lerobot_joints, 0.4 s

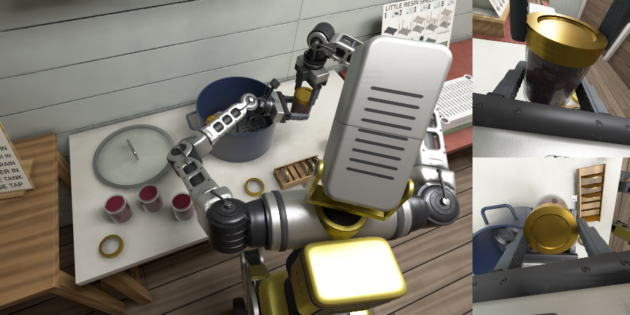R joints 106 17 -90 68 -78 100 124, 518 -77 294, 0 0 -100, -95 -32 0, 74. L joints 66 25 -70 80 -51 40 -65, 519 -81 227, 6 -97 -24, -100 -7 0, 72. Torso joints 355. Base. Camera -178 240 931, 58 -7 -81, -10 -99 2
{"right_j1.pos": 106.0, "right_j2.pos": 16.9, "right_j3.pos": -89.9, "right_j4.pos": 68.3, "right_j5.pos": -77.6, "right_j6.pos": 99.9, "right_j7.pos": 123.6, "right_grip.pos": 67, "left_j1.pos": 65.8, "left_j2.pos": 24.7, "left_j3.pos": -69.8, "left_j4.pos": 79.8, "left_j5.pos": -51.3, "left_j6.pos": 40.4, "left_j7.pos": -64.8, "left_grip.pos": 65, "t1.pos": 355.0, "forward.pos": 0.0, "left.pos": 0.0, "turn_left.pos": 0.0}

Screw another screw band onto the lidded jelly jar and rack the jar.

{"right_j1.pos": 106.6, "right_j2.pos": 17.0, "right_j3.pos": -90.6, "right_j4.pos": 68.3, "right_j5.pos": -76.9, "right_j6.pos": 99.5, "right_j7.pos": 140.1, "right_grip.pos": 59, "left_j1.pos": 66.0, "left_j2.pos": 25.1, "left_j3.pos": -70.4, "left_j4.pos": 80.7, "left_j5.pos": -52.0, "left_j6.pos": 38.8, "left_j7.pos": -63.5, "left_grip.pos": 61, "t1.pos": 355.2, "forward.pos": 0.0, "left.pos": 0.0, "turn_left.pos": 0.0}
